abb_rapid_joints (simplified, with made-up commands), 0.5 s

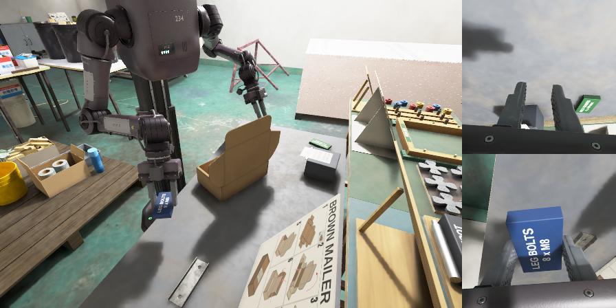R joints -5 19 -12 112 38 -87 23, 474 -306 113, 34 -24 -91, 68 73 6, 49. L joints -57 34 31 138 -45 -41 65, 313 331 130, 51 -1 -86, 1 100 0, 28. Torso joints 799. Base. Camera 951 -504 605, -59 58 -56, 70 71 0
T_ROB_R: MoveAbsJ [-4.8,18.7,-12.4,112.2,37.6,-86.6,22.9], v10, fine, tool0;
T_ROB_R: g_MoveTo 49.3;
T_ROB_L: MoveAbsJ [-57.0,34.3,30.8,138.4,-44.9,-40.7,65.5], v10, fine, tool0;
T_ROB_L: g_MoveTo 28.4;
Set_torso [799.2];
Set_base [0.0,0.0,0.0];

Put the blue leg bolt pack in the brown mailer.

T_ROB_R: MoveAbsJ [-0.6,30.1,-39.8,123.4,36.5,-90.5,35.8], v300, fine, tool0;
T_ROB_R: g_MoveTo 37.8;
T_ROB_L: MoveAbsJ [-52.5,31.0,41.2,138.6,-61.7,-36.9,72.7], v100, fine, tool0;
